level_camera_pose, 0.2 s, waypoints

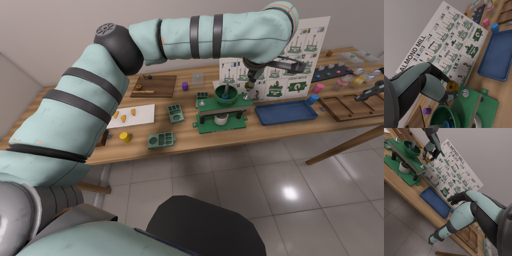R 381 228 168, 0 100 0, -11 0 99, 81, tips 13 -10 103, 20 88 104, 5 89 105. L 174 286 352, -1 100 0, -34 -1 -94, 13, tips 13 -22 105, 13 -56 105, 5 -37 53. Base. Head 17 46. Camera 469, -5 84 55, 100 6 0
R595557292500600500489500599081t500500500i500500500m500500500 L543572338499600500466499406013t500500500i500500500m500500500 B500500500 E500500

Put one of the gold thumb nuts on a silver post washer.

L544573337499600500466499406000t501485496i502516495
